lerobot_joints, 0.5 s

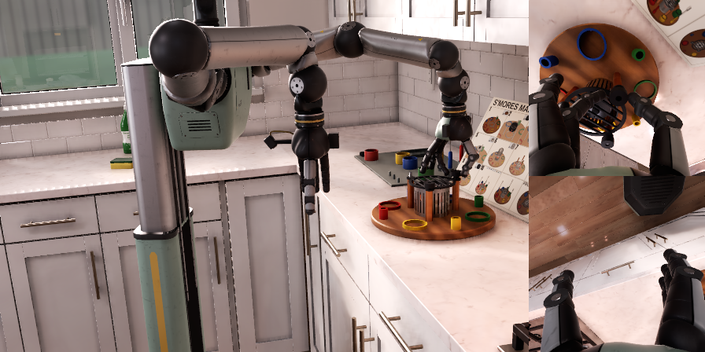R joints 157 74 -146 140 -85 17 59, 339 -359 192, 0 0 -100, 0 100 0, 126, tips 0 -75 145, 23 74 147, 0 74 147, -23 74 147. L joints 101 -3 -119 44 -76 27 -76, 678 51 130, 3 1 -100, 83 -56 1, 32, tips 0 25 144, 23 -81 143, 0 -24 147, -23 -81 143. Torso joints 824. Base. Camera 455 -1612 573, -16 95 -26, 99 15 -7
{"right_j1.pos": 156.5, "right_j2.pos": 73.9, "right_j3.pos": -145.9, "right_j4.pos": 140.4, "right_j5.pos": -84.6, "right_j6.pos": 16.6, "right_j7.pos": 59.1, "right_grip.pos": 100, "right_thumb_x.pos": 0.0, "right_thumb_y.pos": -75.3, "right_thumb_z.pos": 145.1, "right_index_x.pos": 23.0, "right_index_y.pos": 73.7, "right_index_z.pos": 146.7, "right_middle_x.pos": 0.0, "right_middle_y.pos": 73.7, "right_middle_z.pos": 146.7, "right_ring_x.pos": -23.0, "right_ring_y.pos": 73.7, "right_ring_z.pos": 146.7, "left_j1.pos": 101.0, "left_j2.pos": -3.2, "left_j3.pos": -119.1, "left_j4.pos": 44.2, "left_j5.pos": -75.8, "left_j6.pos": 27.0, "left_j7.pos": -75.9, "left_grip.pos": 25, "left_thumb_x.pos": 0.0, "left_thumb_y.pos": 25.3, "left_thumb_z.pos": 144.5, "left_index_x.pos": 23.0, "left_index_y.pos": -81.0, "left_index_z.pos": 143.3, "left_middle_x.pos": 0.0, "left_middle_y.pos": -24.2, "left_middle_z.pos": 147.2, "left_ring_x.pos": -23.0, "left_ring_y.pos": -81.2, "left_ring_z.pos": 143.5, "t1.pos": 824.2, "forward.pos": 0.0, "left.pos": 0.0, "turn_left.pos": 0.0}

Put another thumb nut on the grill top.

{"right_j1.pos": 156.6, "right_j2.pos": 74.0, "right_j3.pos": -145.9, "right_j4.pos": 140.4, "right_j5.pos": -84.7, "right_j6.pos": 16.7, "right_j7.pos": 59.0, "right_grip.pos": 100, "right_thumb_x.pos": 0.0, "right_thumb_y.pos": -75.3, "right_thumb_z.pos": 145.1, "right_index_x.pos": 23.0, "right_index_y.pos": 73.6, "right_index_z.pos": 146.8, "right_middle_x.pos": 0.0, "right_middle_y.pos": 73.6, "right_middle_z.pos": 146.8, "right_ring_x.pos": -23.0, "right_ring_y.pos": 73.6, "right_ring_z.pos": 146.8, "left_j1.pos": 101.0, "left_j2.pos": -3.8, "left_j3.pos": -119.8, "left_j4.pos": 43.2, "left_j5.pos": -75.7, "left_j6.pos": 28.1, "left_j7.pos": -9.8, "left_grip.pos": 25, "left_thumb_x.pos": 0.0, "left_thumb_y.pos": 25.2, "left_thumb_z.pos": 145.1, "left_index_x.pos": 23.0, "left_index_y.pos": -91.0, "left_index_z.pos": 138.3, "left_middle_x.pos": 0.0, "left_middle_y.pos": -24.4, "left_middle_z.pos": 147.1, "left_ring_x.pos": -23.0, "left_ring_y.pos": -91.2, "left_ring_z.pos": 138.5, "t1.pos": 823.5, "forward.pos": 0.0, "left.pos": 0.0, "turn_left.pos": 0.0}
